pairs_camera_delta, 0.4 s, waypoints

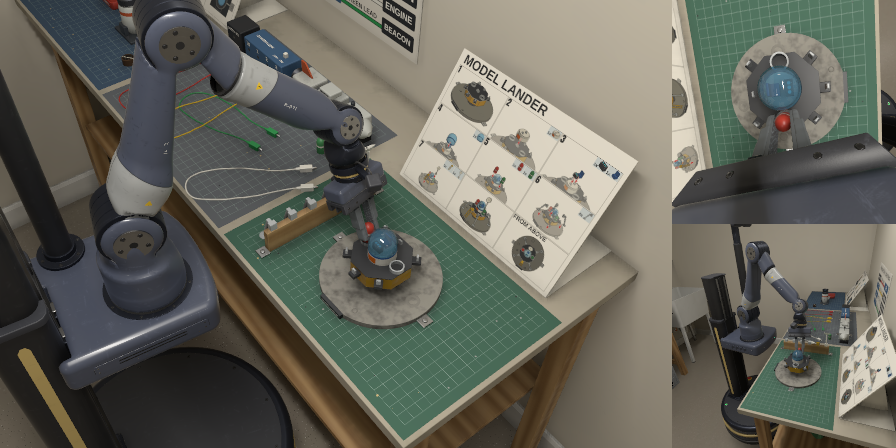R 59 10 1339, 25 81 53, -68 54 -50, 19. Base. Camera 1096, -1 -68 -74

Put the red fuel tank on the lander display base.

position x=-1 y=+8 z=+8 rotation rx=+0.0 ry=-0.1 rz=+0.1 grip=-19 | base forward=+0 left=+0 turn_left=+0.0
